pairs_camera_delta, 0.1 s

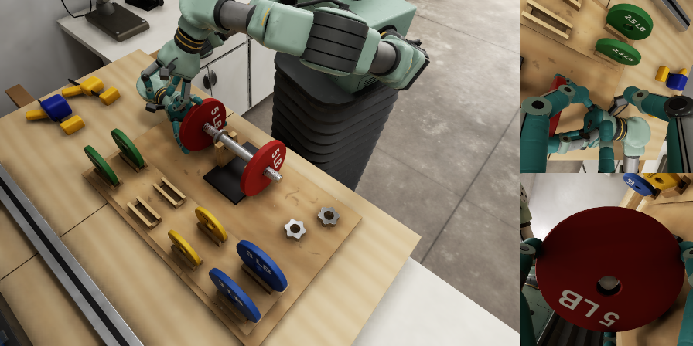R -157 -135 877, 75 53 -41, 1 60 80, 142, tips 0 -82 145, 72 49 143, -73 49 143. L -232 -185 769, -51 59 63, -82 -12 -55, 46, tips 0 31 147, 27 -16 147, -27 -15 147. Base. Camera 738, 1 -59 -81

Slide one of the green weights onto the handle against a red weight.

R: position x=+1 y=-4 z=-4 rotation rx=-0.3 ry=+0.3 rz=-0.1 grip=-2 thumb thumb_x=+0 thumb_y=+24 thumb_z=+5 index index_x=-41 index_y=-31 index_z=+8 middle middle_x=+41 middle_y=-31 middle_z=+8 | L: position x=-30 y=+32 z=+1 rotation rx=+12.2 ry=-6.5 rz=-6.8 grip=-1 thumb thumb_x=+0 thumb_y=+0 thumb_z=+0 index index_x=+0 index_y=+0 index_z=+0 middle middle_x=+0 middle_y=+0 middle_z=+0 | base forward=+0 left=+0 turn_left=+0.0
